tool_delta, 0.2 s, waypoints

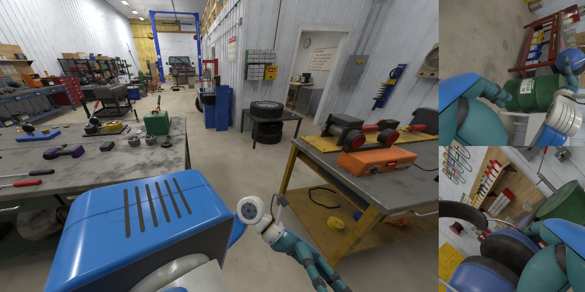R 571 364 -69, 88 0 47, 47 0 -88, 96, tips 15 -22 117, 21 114 117, 4 113 120. L 226 391 97, 26 -12 -96, -76 -64 -12, 96, tips 15 12 123, 21 -106 124, 4 -106 125. Base. Head 62 30. Camera 1541, 0 50 87, 100 0 0

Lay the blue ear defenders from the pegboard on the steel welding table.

R501499499500501500500t500526507i499485504m501482503 L499501500500499500500 B630530602
